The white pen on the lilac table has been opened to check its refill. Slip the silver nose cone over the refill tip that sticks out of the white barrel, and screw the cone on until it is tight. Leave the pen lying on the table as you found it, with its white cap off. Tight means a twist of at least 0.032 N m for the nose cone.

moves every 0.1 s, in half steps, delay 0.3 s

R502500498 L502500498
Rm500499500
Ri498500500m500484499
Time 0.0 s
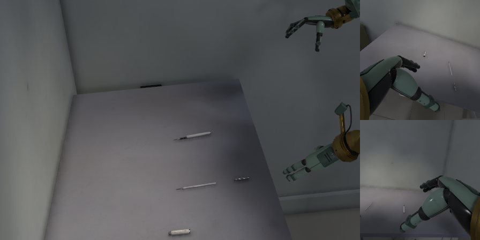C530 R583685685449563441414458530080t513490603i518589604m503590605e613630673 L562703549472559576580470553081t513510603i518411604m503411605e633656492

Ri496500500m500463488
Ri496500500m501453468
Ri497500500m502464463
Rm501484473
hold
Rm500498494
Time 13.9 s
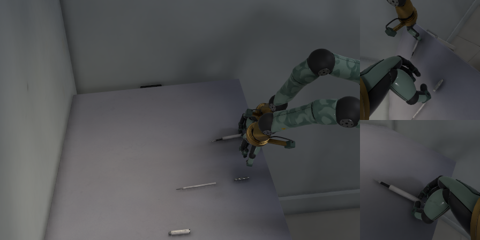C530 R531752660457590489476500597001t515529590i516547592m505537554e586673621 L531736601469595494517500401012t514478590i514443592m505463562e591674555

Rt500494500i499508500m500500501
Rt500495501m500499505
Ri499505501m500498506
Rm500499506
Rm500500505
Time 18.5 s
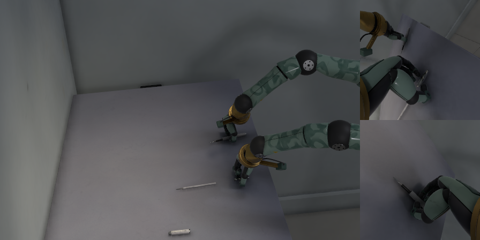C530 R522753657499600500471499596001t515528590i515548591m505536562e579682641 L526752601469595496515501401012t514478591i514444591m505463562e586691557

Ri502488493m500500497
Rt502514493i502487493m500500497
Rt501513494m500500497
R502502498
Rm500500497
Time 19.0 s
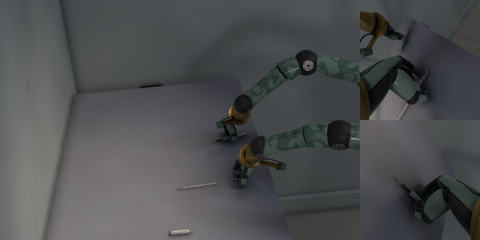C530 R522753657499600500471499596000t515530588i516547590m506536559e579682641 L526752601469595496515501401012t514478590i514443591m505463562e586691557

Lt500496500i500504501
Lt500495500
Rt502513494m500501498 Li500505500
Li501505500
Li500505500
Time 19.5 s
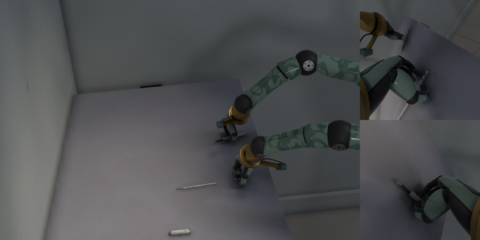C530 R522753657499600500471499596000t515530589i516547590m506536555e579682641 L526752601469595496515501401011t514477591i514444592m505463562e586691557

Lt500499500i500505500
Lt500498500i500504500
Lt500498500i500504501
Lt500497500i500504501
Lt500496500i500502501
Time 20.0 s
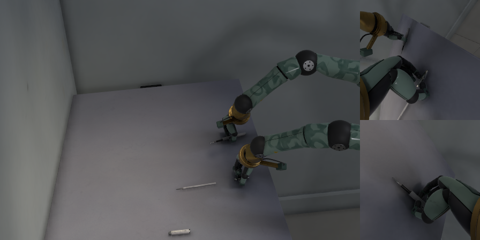C530 R522753657499600500471499596000t515530589i516547590m506537553e579682641 L526753601469595496515501401003t514473590i515451591m505463562e586691557

Lt500499499i500501499
Lt501497498i501503498m500500498
L503504496m500500497
R502500498 L503500496t501496498i501504498
R502496498 L505494497i500504499m500500497
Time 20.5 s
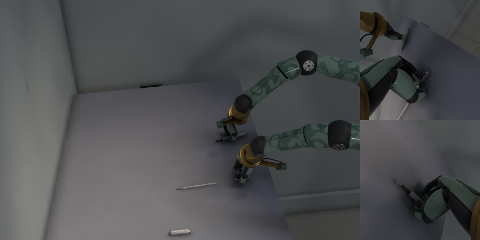C530 R522753657499600500471499596000t515530589i516547591m506537553e579682641 L526752601469595496515501401000t514471590i516453591m505463562e586691557

R502490498 L505490497t500497499
R504484499 L505484497t500499500i500502500m500500497
R507480497500500500500 L507480497
R507478497 L509480498
L507488497t500497499i500503499
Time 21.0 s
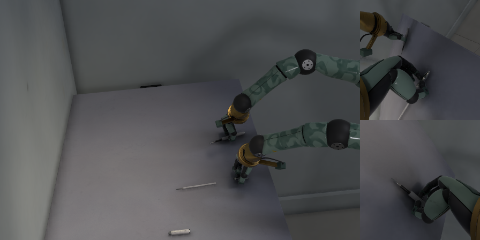C530 R522752657500600500471500596000t514530589i516547591m506537553e579682641 L525751600470595496515500401000t515471590i516454591m505463558e586690557

R504496499
L505500497
Rt503512494i503486491m500501500
R504496499 L507494497
R507478497500498502500 L507474495504498499500
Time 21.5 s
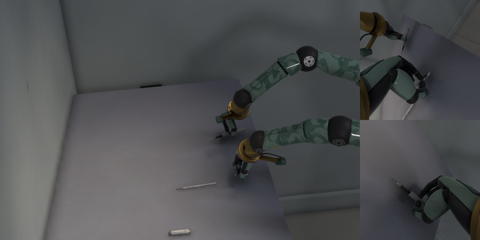C530 R522748657500600500471500596000t515530589i516547591m506537553e580679642 L525748600470595496515500401000t514471590i516454592m505463556e586688556

R508460491497496505500 L508454493509494498500
R508460481493494513500e515466497 L508454489517490495500
R510468471490490518500e520460494 L510462484528486494500
R509476465487488522500 L510468482532484492500
R510482463485488523500 L510470484532484492500
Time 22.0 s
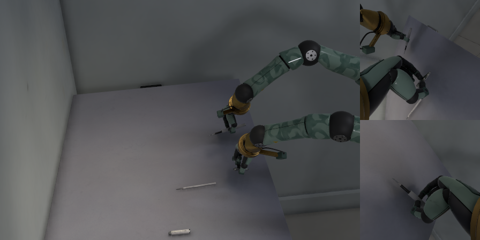C530 R522743656496600498469501595000t516530589i516546591m506538553e582675642 L526742600471596499518505402000t514471590i515454592m505463556e587684555

R509484465485488523500 L510474484531486490500
R509484467485488523500 L510474484531486490500
R509484465485488523500 L509474486532484492500
R511484466487488524500 L510474484532484492500
R509486467487488522500 L510476484528486492500
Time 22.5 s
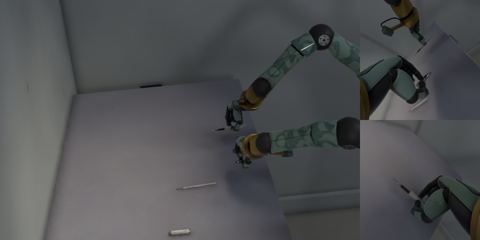C530 R523737646476596484457505590000t516530589i516546591m506538553e589663641 L528733597477594524534531411000t514471590i515454592m505463556e588680541

R506486471487490522500e514498444 L507478485526486493500
R512490474488492518500e510496482 L507478487526486493500
R514494470486490518500e500492549 L509476488530486492500
R511490470485488523500e493496580 L510476490532486492500
R507484467484488525500 L508476489530484492500
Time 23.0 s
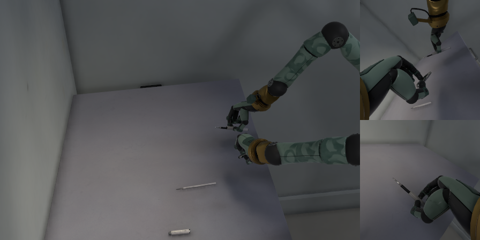C530 R524732637459586469446505584000t516530589i516546591m506538553e596657629 L529726593478586546549551429000t514471590i515454592m505463556e590682528

R507482467484486525500 L509476488530484492500
R507484465486486526500 L509476486533484491500
R507486465486488526500 L509476486533486491500
R505486464485488523500 L509476488532486492500
R505486466485486523500 L511476488532484492500
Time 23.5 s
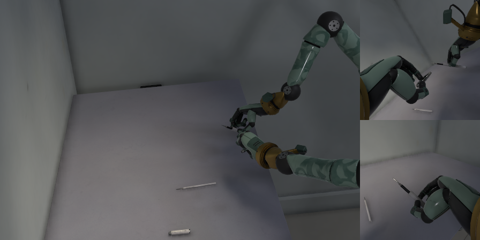C530 R526728627447570453436503577000t516530589i516546591m506538553e596656646 L531718590476571566562564454000t514471590i515454592m505463556e594691516

R507486467485486523500 L511476488532484492500
R507486467485488523500 L510474490532484492500
R507486467485488523500 L508474489530484492500i501504497m500500501
R507488467487486524500 L508476489532484492500t501497499
R505488466486486526500 L510476490532484492500i501505497m500500499
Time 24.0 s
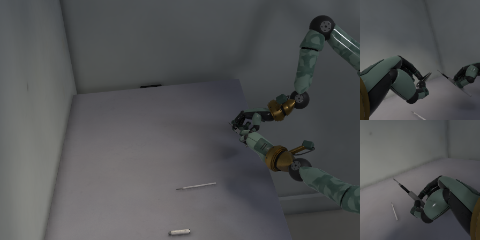C530 R527724616440549437427497568000t516530590i516546591m506538553e593662655 L532711587470550581572568485000t514471590i516454592m505463556e600707509

R505486466484488525500 L510474490532484492500t501496499m500499498
R505486466485488523500 L508474489532484492500
R505486464485488523500 L509476488532484492500t500497499i501503498
R505486464485488523500 L510476490532484492500e508540530
R505486466485486523500 L510474490532484492500e504528528
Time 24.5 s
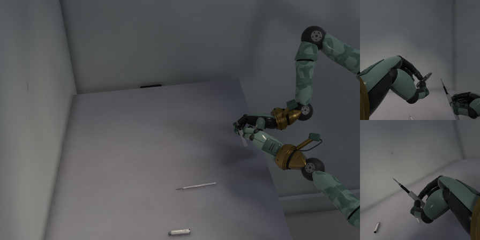C530 R528719606439526425421488560000t516530590i516546591m506538553e587670656 L534703584460527587577561516000t515471591i516455591m505463555e605725512

R505486466486486526500 L510474492532484492500e502524527
R505486466486488526500 L510476492530484492500t500498499m500501501e498520528
R505488466485488523500 L510476492530484492500m500501502e496518530
R505488468487488522500 L510476492530486492500e494514529
R506488473488490518500 L508478491528486494500i500502499e492508527
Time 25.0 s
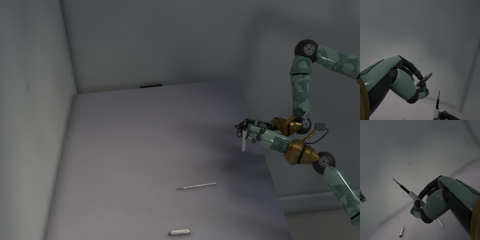C530 R529714596446501416418477552000t516530590i516546591m506538553e582679652 L536696581448504585577545545000t515471591i516455591m505462555e607736520

R505490477490492516500 L508480493524488495500e492502521
R503492478493492515500t500513493i503487490 L509482496521490496500e489498514
R503494484494494509500 L507488497515492497500e490496508
R503496495497498504500 Le495496505
hold
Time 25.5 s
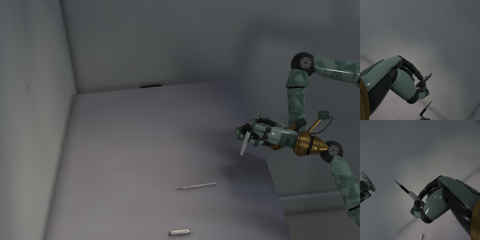C530 R530711588456482412418468547000t516530590i516546591m506538553e579686646 L537689578437487576572525564000t515472591i516455591m505463557e606739526

hold
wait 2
R502500502 L504500501
hold
R502500502 L504498501
Rt501511495i502489492
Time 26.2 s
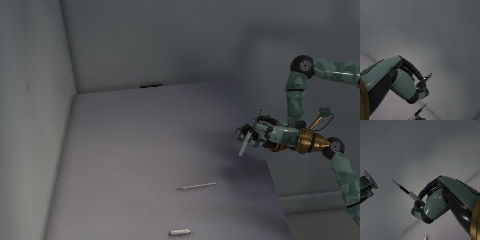C530 R530710587458480412418466547000t515530590i516546591m506538553e578688645 L537688578435484574571522567000t515472591i516455591m505463557e605738528

Rt501508497i502492494m500499501
Rt500505498i501494496
Rt500502500i501497498m500499503 L502502509505502503500
L504504521512504511500e505514517
Rt500503499m500500504 L504506529517504516500e507518524
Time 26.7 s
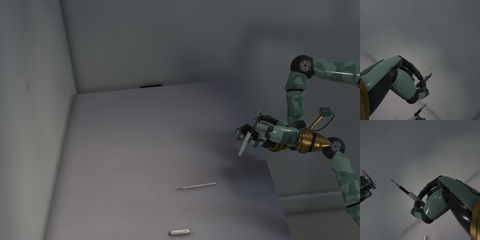C530 R530710587458480412418466547000t515529590i516546591m506538553e578688645 L538688578435484574571522567000t515471591i516455591m505463557e604738528

Rt500506497i500496498 L506508532519506516500e508520530
Ri500495498 L506508528518506514500e508518530
L506506522514504511500e506512528
L503502515509502508500e504506519
L503502507503502505500e502502509
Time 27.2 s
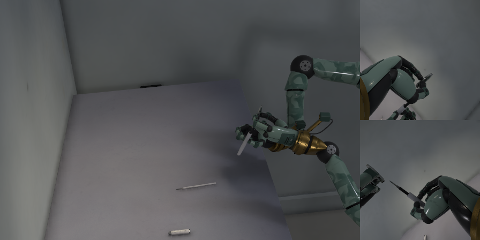C530 R530710587458480412418466547001t515528591i516546590m506537558e578688645 L538689584440467573571521567000t515471591i516455591m505463557e606742533

Le500500502
hold
hold
hold
Rt501507497
L502498498
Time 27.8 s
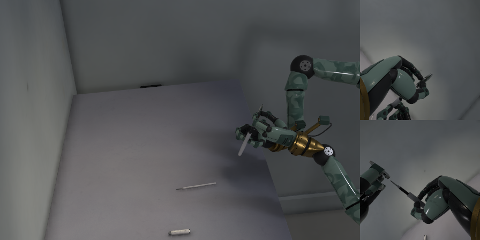C530 R530710587458480412418466547001t514528591i516546591m506537558e578688645 L539690587444460572571521567000t515471591i516455591m505463557e608744537

hold
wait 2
L503502495505500503500
L504506493511502508500e507508504
L501508496e504502499
L498510500e500498498
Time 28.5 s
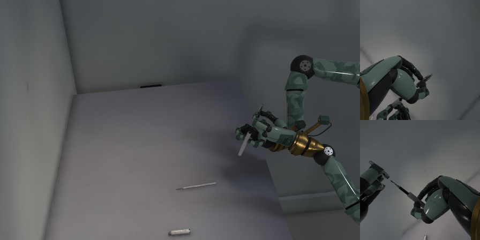C530 R530710587458480412418466547000t515528591i516546591m506537558e578688645 L539689587444461572571521567000t515471591i516455591m505463557e607744537

Le498498500
L502502500
hold
hold
L500506502
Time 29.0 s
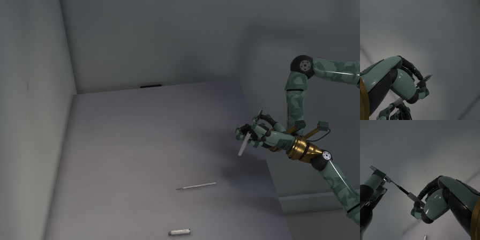C530 R530710587458480412418466547000t515528591i516546591m506537558e578688645 L538691586446455571571520567000t515471591i516455591m505463557e609745537

L495512503e496498497
L497512504e495494495
L498510502500502500500e495494493
L496510501498508502500e492488478
L494508499493516503500e487480463
Ri501496498 L495508497489526504500e488474452
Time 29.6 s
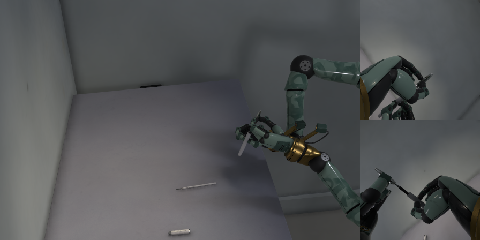C530 R530710587458480412418466547000t515528591i516546591m506537558e578688645 L537693587446455571571520567000t515471591i516455591m505463557e609745536

L499508496489532504500e491472453
L500510498487532503500e496476462
L502510502487532503500e493478474
L497508505487532503500e485468476
L492508507487530503500e470442467
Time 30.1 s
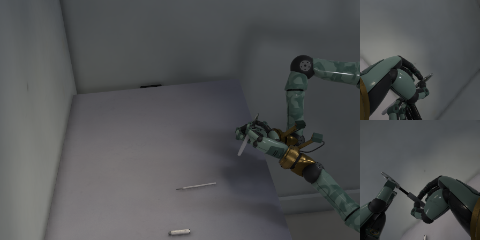C530 R530710587458480412418466547000t515529591i516546591m506537558e578688645 L536696587461459583582526551000t515471591i516455591m505463557e606739526

L493508505487530501500t500497499e461418461
L498506500489532504500i500503498e463412472
L498506498489534504500t501496498
L500508502487534503500t501495498i501504498m500499499
Rt502507496i500496498m500500499 L501506504485534503500m500499498
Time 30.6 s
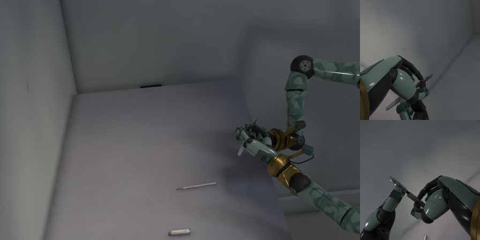C530 R530710587458480412418466547000t515529591i516546591m506537558e578688645 L535700588489470595592534521000t515471591i516455591m505463557e601726517

L501502504485534501500
L501500504489528502500m500500498
L504500503491520502500t500497498i500503498
L505500503494510501500
Rt502508496i501494497 L505498503498504500500m500500501
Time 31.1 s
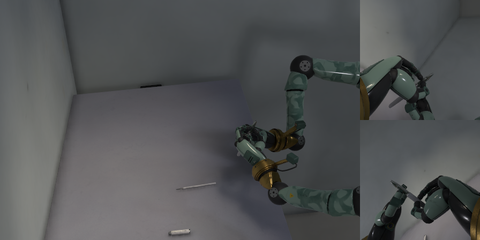C530 R530710587458480412418466547000t515529591i516546591m506537557e578688645 L535702588521482596592538487000t515471591i516454592m505463555e593709519

Lt500497499
Rt501509495i501493497 L504500501t500498499
Lm500500501
Rt502510494i502492496m500500499 Li501502499m500500501
Lt500499500i500501500
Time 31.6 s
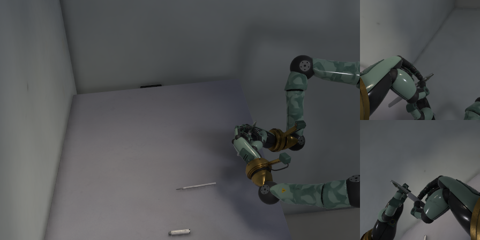C530 R530710587458480412418466547000t515529591i516546591m506537557e578688645 L535702588531486594589538476000t515471591i516454591m505463555e591706522

Rt502512494i502490495 Lt500501500i500499500m500500499
Lt500502500i499498500m500500499
Rt502513493i501489494m500500499 Lt500504500i499496500
Rt502514492 Lt500505500i499496500
Rt502515491m500500498 Lt499508501i499490500m500501502
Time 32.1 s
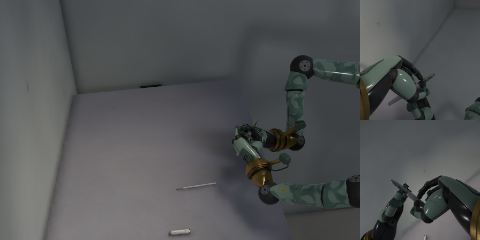C530 R530710587458480412418466547000t516529590i517546591m506537556e578688645 L535702588531486594590538476001t515471591i516454592m505463555e591706522

Lt499505500i499492500m500500505
Rt502516490i502489494 Lt499502500m500501506
Lm500500505
Rt503517489i503488493m500501499 L504500499
L498502479
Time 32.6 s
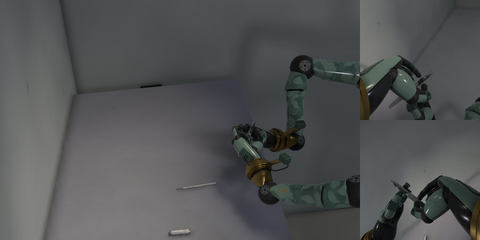C530 R530710587458480412418466547000t515529591i516545591m506537554e578688645 L535702588531486594590538476013t515479591i514444592m505463557e591706522

L488508452m500500501
L484508439
L486508440
L494504462
L502500488
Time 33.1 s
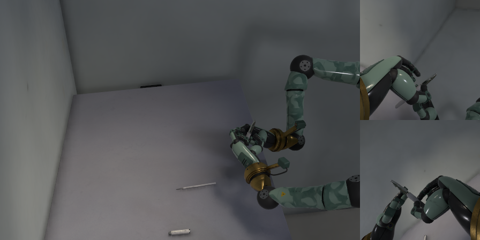C530 R530710587458480412418466547000t515529591i516545591m506538553e578688645 L533703583531486594590538476013t514479591i514443592m505464562e591706522

Rt503518488m500500499
hold
hold
hold
hold
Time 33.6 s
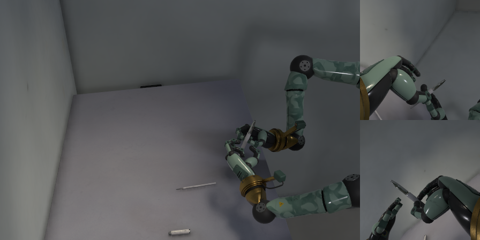C530 R530710587458480412418466547000t515529591i516545591m506538553e578687645 L530704574531486594590538476013t514479591i514443592m505464562e590707525

L509498504
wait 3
Lt500501501i500498502m500500501
L507500504t500506507i499491509m499499511
Lt500518513i501480513m498489529
Lt499525512i502474510m498464540
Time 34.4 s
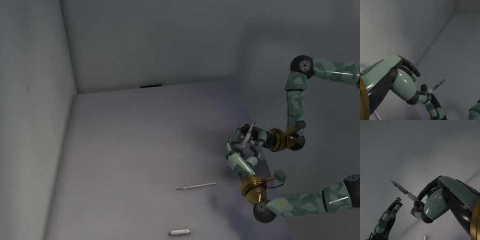C530 R530710587458480412418466547000t515529591i516545591m506538552e578687645 L530704574531486594590538476013t514479591i514443592m505464562e590707524

Lt501525505i504478503m499454530
Lt499515500m500458514
Lt499508498m500476502
Lm500489500
hold
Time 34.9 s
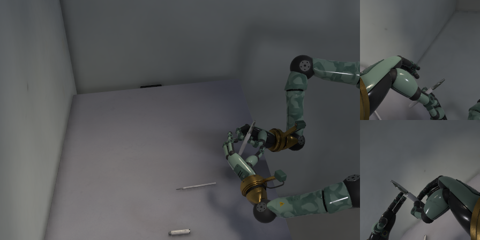C530 R530710587458480412418466547000t515529591i516545591m506538552e578687645 L530704574531486594590538476073t514506604i516412605m503427605e590707524

hold
R504498501502500502500 L508496502500498500500t500498501i501501501m500501500
R504492501510502502500 L511492498496492497500t500485502i500509501m500509500
R504486501520502504500 L515486495493484496500t500483502i500511501m500512500
R506480499527502506500 L522480492489478496500i500513501m500511500
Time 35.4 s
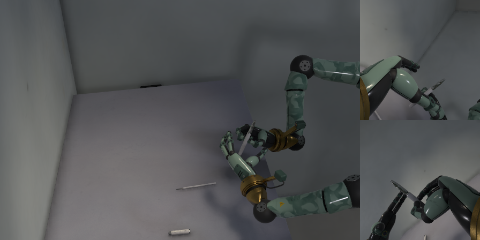C530 R530710587458480412418466547000t515529591i516545591m506538552e578687645 L530704574531486594590538477081t513511603i517411604m503411605e590707524

R506478499534504505500 L524478491487476493500t500491499i500512500m500512500
R506476499534504505500 L524478493488474491500t500491499i500511500m500512500
R504478499533504507500 L524478495487474493500t500489500i500510500m500512500
R504478499533504507500 L522478494485476493500t500489500i500511500m500512500
R504478499533504507500t503518487i502489494 L522478494486474491500t500498500i500502500m500501500
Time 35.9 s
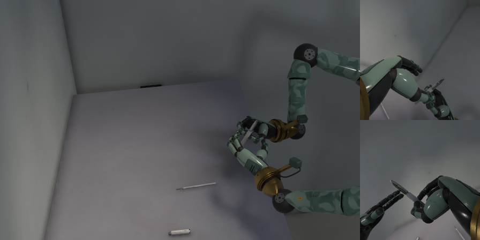C530 R531706586456499410421452539000t515529591i516545591m506538552e581679646 L534700572512493599594532491052t513492605i517428606m503427606e598701510

R506478499534506505500 L522478494488474491500t500493499i500505499m500502499
R506478499534506505500 L523480497487476493500t500500499i500502500m500501500
R506478499533504507500 L523482499485476493500t500497499i500505499m500504499
R504480499531504507500 L521484496485476493500t500499500i500502500m500503500e513542495
R504478499532504505500 L520480494487476493500m500501500e509516496
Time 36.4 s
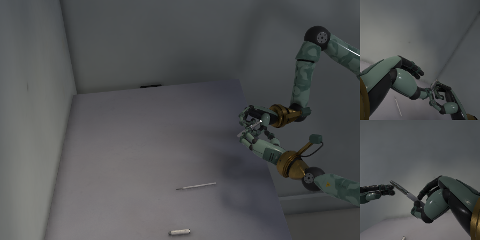C530 R532701586451525416426437524000t515529591i516545591m506538552e587666645 L538694570487506599596524512031t513481604i517438605m503437605e610698499

R507478497534504505500 L519476496489476494500t500501501m500501501
R507480497531504507500 L519478496489476494500t500499500i500501500m500501500
R505482497527502506500 L517482497489480496500t500500501m500502500
R504486499522502505500 L513486499491484496500
R504488501518502504500 L510488500493486496500
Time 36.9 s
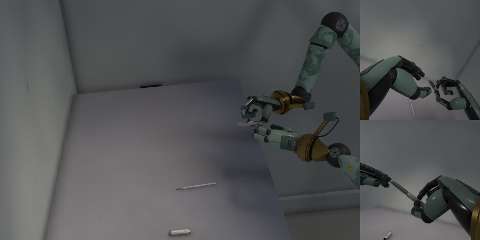C530 R532696585446547430430428505000t515529591i516545591m506538552e598655640 L543689568465520592593520531027t513480604i517441605m503440606e615706497

R502492500510502502500 L506492499496492497500
Li500499500
L502500502t500500499
R504500503500500500500
hold
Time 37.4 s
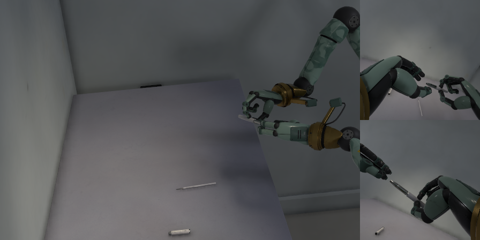C530 R533693585443556440433426495000t515529591i516545591m506538552e605650636 L545686567455527585589519541026t513480605i517442605m503441605e613703497

hold
L502500502
R502500502 L500500502
hold
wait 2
L491508525498498500500
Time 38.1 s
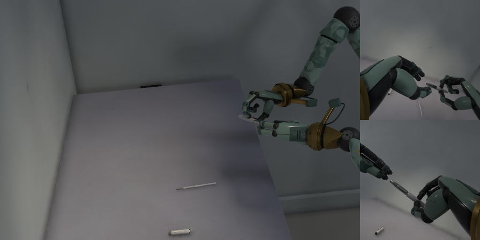C530 R533693585443556440433426495000t515529591i516545591m506538552e605650636 L545686567455527585589519541026t513480604i517441605m503441605e613703497

L480514545
L480514545
L485510534
Rt503518486 L494504517
hold
hold
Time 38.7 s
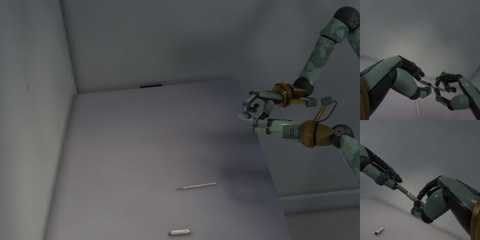C530 R533693585443556440433426495000t515529591i516545591m506538552e605650636 L541689574455528585589519541026t513480604i517441605m503441605e606704502

L504500503t500497500i500503500m500504500
Lt500496500i500504500m500505500
Li500504500m500505500
L502500502t500497500i500504500m500505500
Lt500497500i500504500m500505500
